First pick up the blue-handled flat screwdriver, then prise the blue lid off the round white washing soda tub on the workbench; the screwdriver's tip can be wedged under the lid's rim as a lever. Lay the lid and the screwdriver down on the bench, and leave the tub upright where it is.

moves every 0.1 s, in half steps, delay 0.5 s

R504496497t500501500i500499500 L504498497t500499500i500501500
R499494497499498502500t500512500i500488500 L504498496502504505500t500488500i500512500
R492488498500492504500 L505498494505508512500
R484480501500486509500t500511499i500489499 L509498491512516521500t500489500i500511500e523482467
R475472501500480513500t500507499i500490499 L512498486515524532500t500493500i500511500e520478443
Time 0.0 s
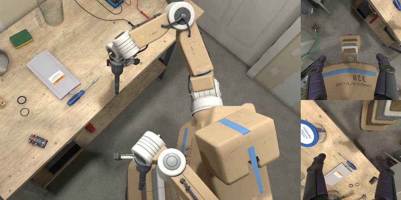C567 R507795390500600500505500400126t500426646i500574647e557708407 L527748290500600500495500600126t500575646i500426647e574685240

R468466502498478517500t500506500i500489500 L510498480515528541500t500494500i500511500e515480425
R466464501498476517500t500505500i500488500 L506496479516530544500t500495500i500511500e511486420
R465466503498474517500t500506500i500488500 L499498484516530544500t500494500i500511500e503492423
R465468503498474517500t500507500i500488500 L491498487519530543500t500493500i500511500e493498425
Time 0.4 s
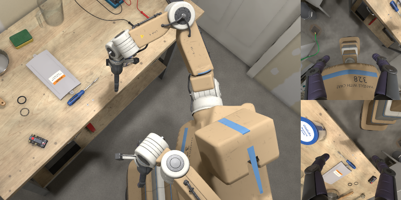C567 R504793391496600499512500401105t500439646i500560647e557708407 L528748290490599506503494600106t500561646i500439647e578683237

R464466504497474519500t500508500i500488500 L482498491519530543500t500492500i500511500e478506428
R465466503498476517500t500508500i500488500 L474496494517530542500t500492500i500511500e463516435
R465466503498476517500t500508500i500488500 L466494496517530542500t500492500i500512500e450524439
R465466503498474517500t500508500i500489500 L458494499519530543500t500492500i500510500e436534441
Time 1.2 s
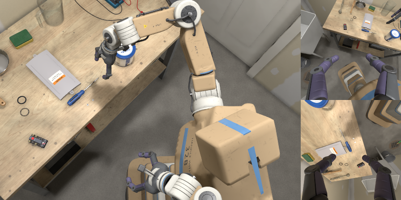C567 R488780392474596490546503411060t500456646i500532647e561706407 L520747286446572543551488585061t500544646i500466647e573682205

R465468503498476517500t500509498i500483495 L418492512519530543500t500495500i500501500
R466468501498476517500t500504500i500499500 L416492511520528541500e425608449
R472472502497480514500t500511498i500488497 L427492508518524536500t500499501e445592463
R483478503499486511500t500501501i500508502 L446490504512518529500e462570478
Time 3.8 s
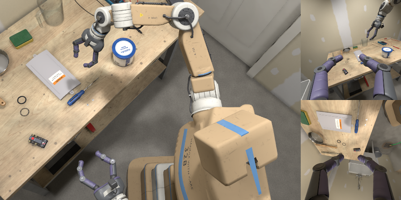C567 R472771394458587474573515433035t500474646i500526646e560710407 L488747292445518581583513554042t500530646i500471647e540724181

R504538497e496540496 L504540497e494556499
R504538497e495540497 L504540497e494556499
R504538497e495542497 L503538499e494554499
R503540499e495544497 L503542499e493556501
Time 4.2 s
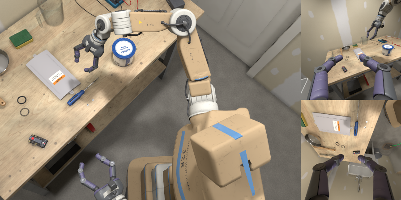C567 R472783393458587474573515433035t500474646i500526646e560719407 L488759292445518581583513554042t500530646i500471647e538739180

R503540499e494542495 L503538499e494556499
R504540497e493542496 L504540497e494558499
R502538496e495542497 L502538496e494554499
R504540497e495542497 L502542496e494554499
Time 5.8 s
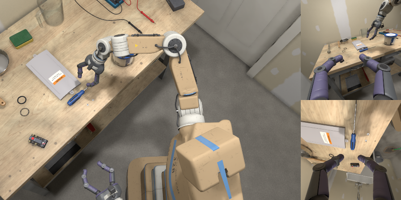C567 R472820393458587474573515433035t500474646i500526646e561755407 L488796292445518581583513554042t500530646i500471647e533784179

R504516497e496526494 L504518497e492538503
R503508499 Le494526504
R503500499
hold
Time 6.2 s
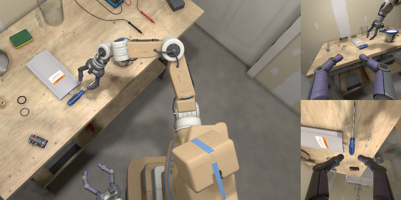C567 R472828393458587474573515433035t500474646i500526646e561763407 L488804292445519581583513554042t500530646i500471647e532796179

R504498497 L503500499
hold
hold
R497508496
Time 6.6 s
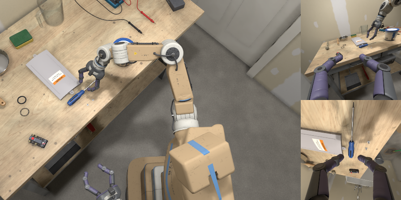C567 R472829394458587474573515433035t500474646i500526646e561767407 L488806292445518581583513554042t500530646i500471647e531801180

R490522493
R485538490
R480548486499498502500
R482546487
R488538489
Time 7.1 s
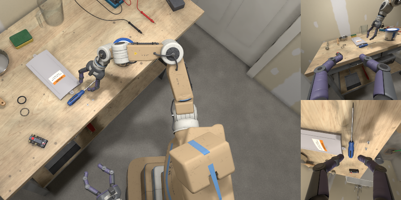C567 R472830393458587474573515433035t500474646i500526646e561767407 L488806292445518581583513554042t500530646i500471647e531801180

R493530492502500501500
R495524493
R497516496
R501506498
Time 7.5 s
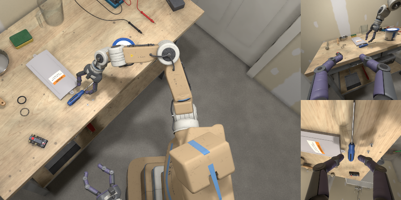C567 R467840391458587474573515434036t500474646i500526646e556771408 L488806292445519581583513554042t500530646i500471647e531801180

hold
hold
R502498496
R501500498
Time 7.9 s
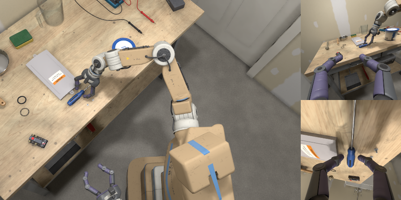C567 R466845390458587474573516434036t500474646i500526646e553773408 L488806292445519581583513554042t500530646i500471647e531801180

R501502498
R503502499
R504502497
R504504497
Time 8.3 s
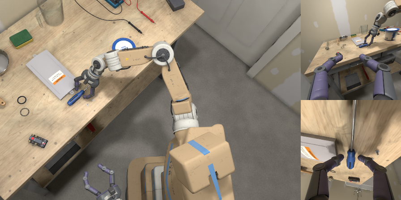C567 R466846390458587474573516434036t500474646i500526646e553773408 L488806292445518581583513554042t500530646i500471647e531801180

R503504499
R503504499
R503496499
hold
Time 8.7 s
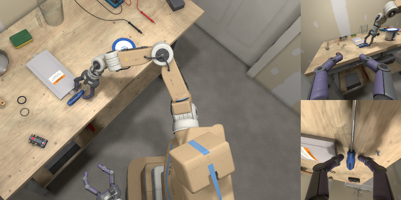C567 R466847390458587474573516434036t500474646i500526646e553774408 L488806292445519581583513554042t500530646i500471647e531801180

hold
hold
hold
hold
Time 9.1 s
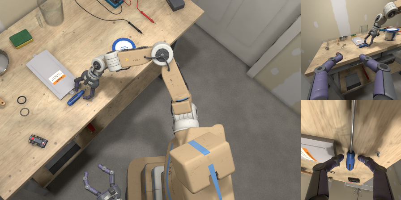C567 R466847390458587474573516434035t500474646i500525646e553774408 L488806292445518581583513554042t500530646i500471647e531801180

Rt500505500i500496500
hold
Rt500505500i500496500
Rt500505500i500496500
Rt500505500i500496500
Rt500506500i500496500
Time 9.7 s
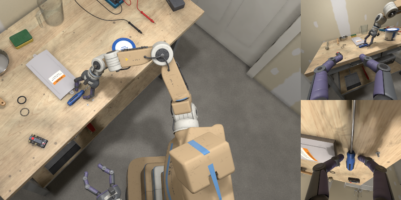C567 R466847390458587474573516434034t500475646i500525646e553774408 L488806292445519581583513554042t500530646i500471647e531801180

Rt500506497i500491497
Rt500516492i500475489
Rt500526486i500461478
Rt500528485i500460476
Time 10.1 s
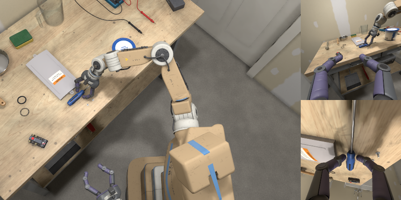C567 R466847390458587474573516434024t500481647i500521647e553774408 L488806292445518581583513554042t500530646i500471647e531801180

Ri500461477
Ri500462478
Rt500528485i500462479
hold
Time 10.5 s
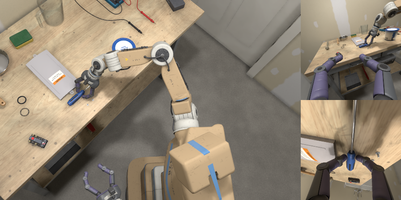C567 R466847390458587474573516434019t500483645i500518645e553774408 L488806292445519581583513554042t500530646i500471647e531801180

hold
R503476499
R503454499
R504440497
R503436495499498502500 L502498501
R502442487501488507500 L500500509
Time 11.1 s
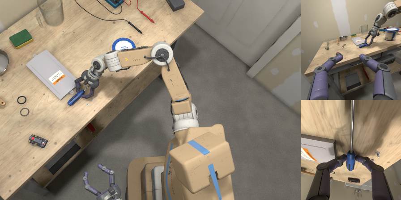C567 R466847390458587474573516434018t500483645i500518645e553774408 L488806292445519581583513554042t500530646i500471647e531801180

R499450479504478515500 L499502520499498502500
R498464468505466525500 L496504530499496502500
R497472462505458530500 L495506538499496502500
R495474457506452532500 L493506541499496502500
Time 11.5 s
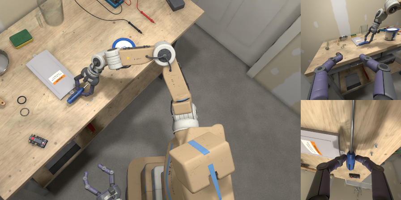C567 R466837390458587474574516434018t500483645i500518645e555770406 L488806292445518581583513554042t500530646i500471647e530801180

R495476457506452532500 L493506541499496502500
R496476455505452534500 L494506539497496501500
R496476455505452534500 L495508540497494501500
R495476457505452534500 L495506540499494502500
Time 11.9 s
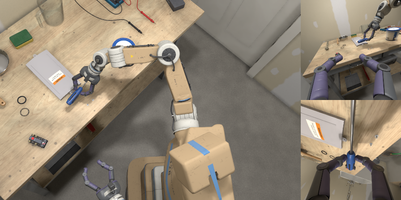C567 R464829383451580465584533456018t500483645i500518645e559769407 L487808300443519580582514555042t500530646i500471647e527801186

R496478460506452532500 L494506539499496502500
R495478457506452532500 L494506539499496502500
R496476455506452532500 L493508541499496502500
R495474457505452534500 L495508542499496502500e496488547
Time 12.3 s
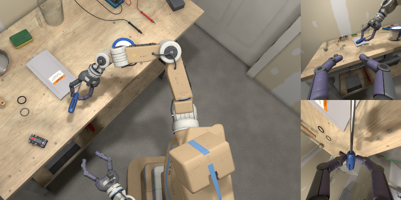C567 R463824374448569451583554488018t500483645i500518645e560771410 L485810309440520578580516558042t500530646i500471647e524800196

R494476459503452533500 L495506540498496504500e502474546
R494478459504454531500 L495504538498496504500e503470548
R494478459505458530500 L495504538499496502500e504472549
R497480467504466524500 L497504528e504480536
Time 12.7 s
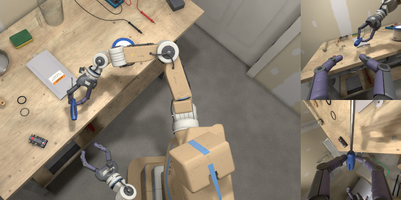C567 R461821366451562438570570514018t500483645i500518645e557774410 L483812316438520576578517560042t500530646i500471647e521800206

R498486477501476516500 L500502518499498502500e504486529
R502492487500488509500 L501498507
hold
hold
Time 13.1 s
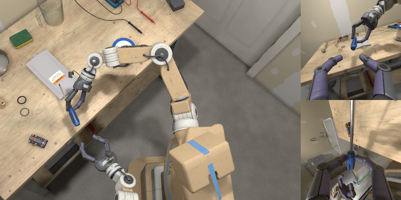C567 R459816357462554425541582539018t500483645i500518645e550776408 L481814326435520574576519562042t500530646i500471647e522794216

R503496499
L500498500
L488502514e502498519
L477506529e506488537
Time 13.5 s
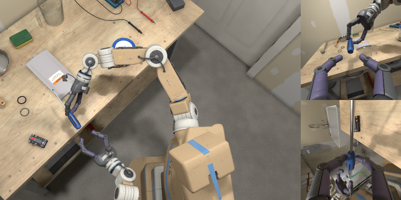C567 R459815355466552422533584542018t500483645i500518645e548777407 L480814328435519573576520562042t500530646i500471647e523792219

L470508537e508488547
L470508534e508492547
L474506529502500501500e510492543
L478502525e512490539
L481502520
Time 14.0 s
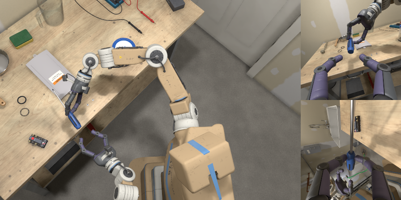C567 R459815355465552422534584542018t500483645i500518645e548777407 L478815331435519573576520562042t500530646i500471647e523791222

L485502517
L490502511
hold
hold
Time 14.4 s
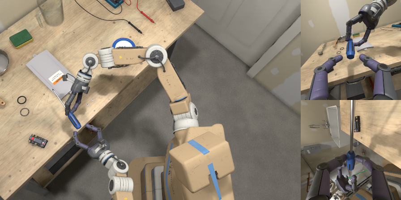C567 R459815355465552422534584542018t500483645i500518645e548777407 L472817337435519573576520562042t500530646i500471647e525789231

hold
hold
Lt500494500i500505500
hold
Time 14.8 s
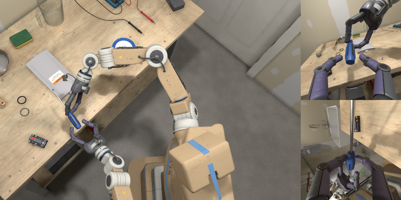C567 R459815355465552422534584542018t500483645i500518645e548777407 L469818341435519573576519562042t500530646i500471647e526790234

Lt500494500i500505500
Rt500528484i500463480 Lt500494500i500505500
Lt500494500i500505500
Lt500494500i500505500
Lt500494500i500505500
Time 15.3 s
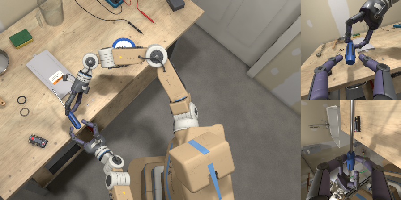C567 R459815355465552422534584542018t500483645i500518645e548777407 L469818341435519573576519562033t500525646i500475647e526790234

Lt500497500i500502500
Lt500490496i500515495
Lt500481491i500529486
Lt500474486i500539478
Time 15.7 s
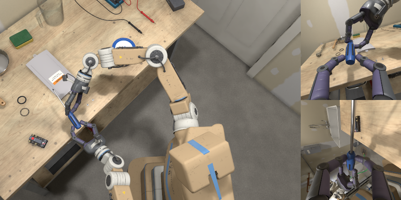C567 R459815355465552422534584542018t500484645i500518645e548777407 L469818341435519573576519562022t500518646i500480647e526790234

Li500537479
Lt500474487i500538479
Lt500475487
hold
Rt500522490i500470487
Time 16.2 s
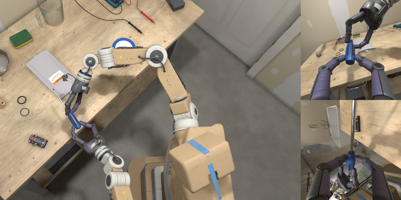C567 R459815355465552422534584542018t500484645i500518645e548777407 L469818341435519573576519562017t500515646i500481646e526790234

Rt500508497i500489497
Rt500499500i500501500
Rt500497500i500503500
Rt500495500i500504500
Rt500490500i500508500
Ri500509500
Ri500505501
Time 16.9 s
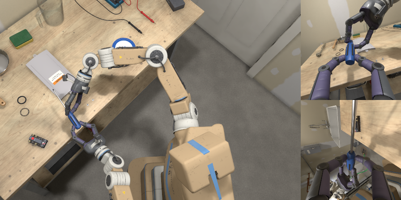C567 R459815355465552422534584542022t500482645i500520646e548777407 L469818341435519573576520562017t500515646i500481646e526790234

Ri500501501
hold
hold
hold
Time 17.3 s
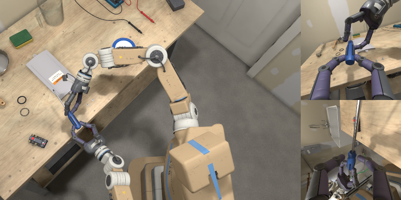C567 R459815355465552422534585541037t500473646i500527646e548777407 L469818341435519573576519562017t500515646i500481646e526790234

R510488512t500493501i500506500
R518478527500502500500t500481501i500518500
R522470540t500471500i500529500
R525470544502500501500t500464500i500536500 L505494498
R525472553504500504500t500472499i500531499 L508494497499502497500
R525478562509498509500t500483499 L515490496500504496500
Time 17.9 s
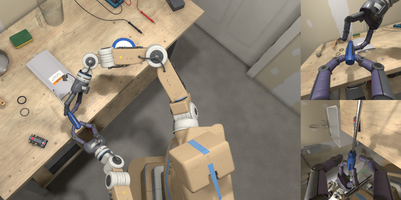C567 R460814357465552422534585541047t500468646i500531647e548777408 L469818340435519573576519562017t500515646i500481646e526790234

R528486583515496519500t500493499 L525486495501506489500
R532492601522492527500 L534484495499508484500
R535494614527490531500t500501500 L538482495498510481500
R534494615527490531500t500501500 L538480495500512482500
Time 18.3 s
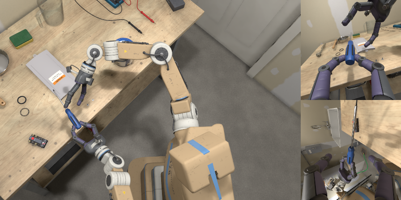C567 R464808367463553423532585543125t500428646i500570647e554776410 L470817340436520574576519562017t500515646i500481646e526789234

R535496614527492531500 L538480495500512482500
R541500615528492534500 L538480495499512479500
R552502611529490535500 L540482496499512479500
R561506607529490535500 L540484496499512479500
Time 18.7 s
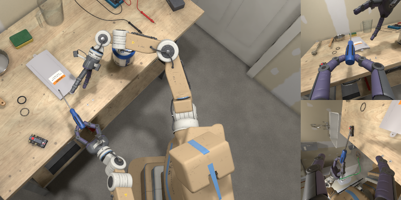C567 R470807389457556429514581556126t500425646i500574646e561775413 L476815340443527577582510557017t500515646i500481646e526786231

R568510597529490535500 L540486496499512479500
R578514591529490535500 L542486497499512479500
R588520583529490535500 L541488494499512479500
R596524575529490535500 L541490494499512479500
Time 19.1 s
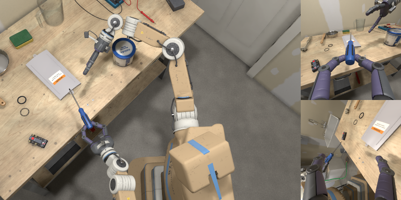C567 R477808411448557436494572570126t500425646i500574646e569777417 L483812340452534581586500551017t500515646i500481646e527783227

R601528562529490532500 L538494495500512482500
R608530557529490532500 L539494497500512482500
R611532551527490531500 L538496497500512482500
R612532549527490531500e569546506 L536496496499512479500
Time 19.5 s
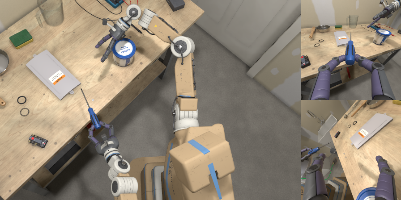C567 R495812432437554445471549582126t500425646i500574646e581780421 L493810339467541585589486542017t500515646i500481646e528781225

R608532548526490529500e564554506 L536496496498510481500
R600528541524492528500e554560505 L533496497499510484500
R578522532519494521500e535554506 L526498497500508487500
R555516521513494513500 L520498496500506491500
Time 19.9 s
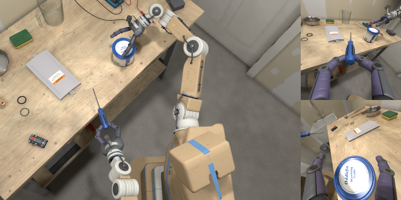C567 R516818445428548451457524587126t500425646i500574646e597786423 L501810339479545587590474535017t500515646i500481646e527781223

R527506509506496505500 L511498496500502496500
hold
hold
hold
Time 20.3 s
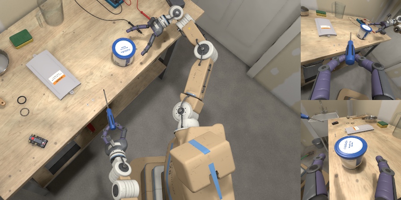C567 R533824453422542454451504587126t500425646i500574646e609796423 L506810338489547587589465530017t500515646i500481646e527782222

hold
hold
R503496499
hold
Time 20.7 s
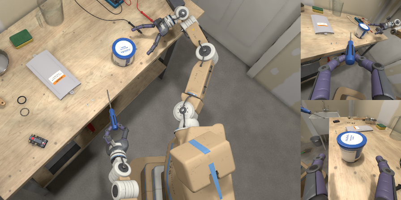C567 R536825454422542454449501586126t500425646i500574646e610799423 L507810338491548587588463529017t500515646i500481646e527782222

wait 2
R484506487
R464516478503498499500
R453524469
R449526468500498500500
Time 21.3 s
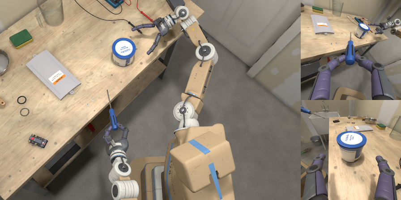C567 R536825454422542454449501586126t500425646i500574646e610799424 L507810338491548587588463529017t500515646i500481646e527782222

R450526466
R450524466
R457522469
R463518472
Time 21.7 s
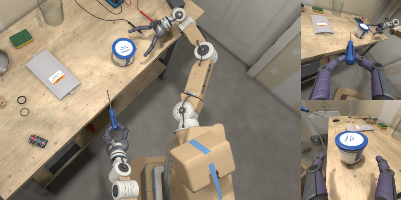C567 R530828451423543453448500586126t500425646i500574646e607796424 L507810338491548587588463529017t500515646i500481646e527782222

R479510483
R495500493
hold
hold
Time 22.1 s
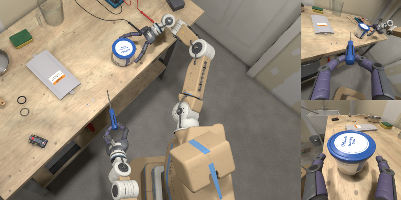C567 R519834445423542453448500585126t500425646i500574646e601792424 L507810338491548587588463529017t500515646i500481646e527782222

Rt500506500i500495500
hold
Rt500505500i500495500
Rt500504500i500495500
Ri500495500
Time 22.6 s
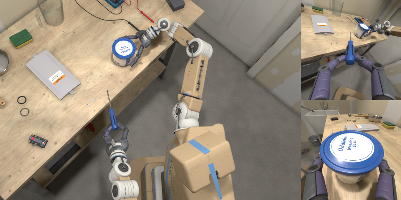C567 R516836443423542453448500585126t500429646i500571647e599790424 L507810338491548587588463529017t500515646i500481646e527782222

Rt500503500i500495500
Rt500503500i500496500
Rt500503500i500496500
Rt500503500i500496500
Rt500503500i500496500
Rt500503500i500495500
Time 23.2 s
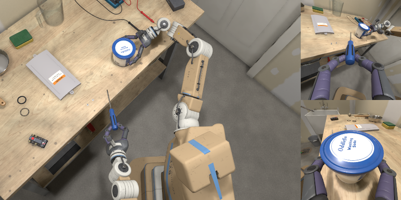C567 R516836443423542453448500585113t500434646i500564647e599790424 L507810338491548587588463529017t500515646i500481646e527782222

Rt500503500i500495500
Rt500503500i500501500
Rt500503500
Rt500504501i500490501
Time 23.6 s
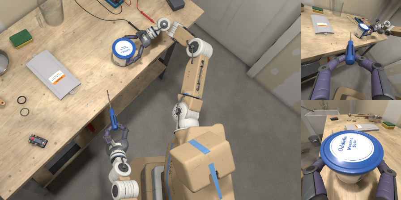C567 R516836443423542453448500585104t500439646i500559647e599790424 L507810338491548587588463529017t500515646i500481646e527782222

Rt500515501i500472500
Rt500527500i500456496
Rt500530499i500454495
Rt500532498i500454494
hold
Ri500454493
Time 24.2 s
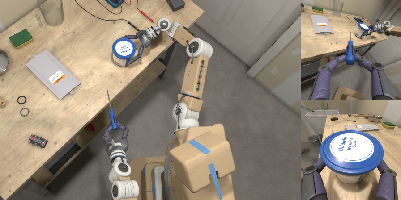C567 R516836443423542453448500585098t500442646i500557647e599790424 L507810338491548587588463529017t500515646i500481646e527782222

hold
Li500539478
R502494496
R499484493502502501500
R495474488502506501500
R481472470502514501500
R468478453499522502500
R459484439499530502500
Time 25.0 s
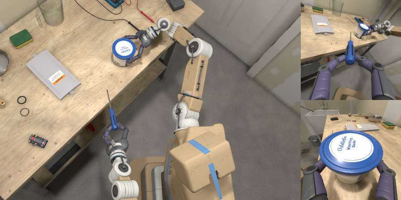C567 R516836443423542453448501585096t500443646i500556647e599790424 L507810338491548587588463529017t500515646i500481646e527782222

R455488435500532500500e483426453
R453492434500534500500
R453492434500534500500
R454492432502534501500
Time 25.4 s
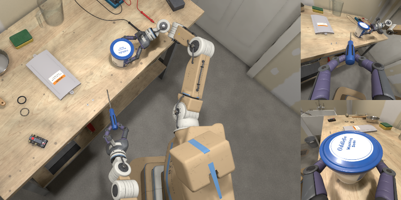C567 R511833436418542462458500591096t500443646i500556647e598779419 L507810338491548587588463529017t500515646i500481646e527782222

R452492431502532501500e479468471
R451492433499532502500e485484486
R453490434499532502500e481492493
R460494442499528502500e471496499
